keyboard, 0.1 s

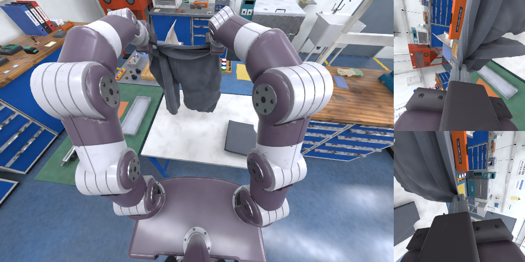R 80 271 617, 4 57 82, 3 -82 57, 3. L -193 273 628, 3 58 82, -3 82 -58, 6. Base. Camera 1693, 0 84 55, 100 0 0

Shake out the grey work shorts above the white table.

R> x2 L> x1
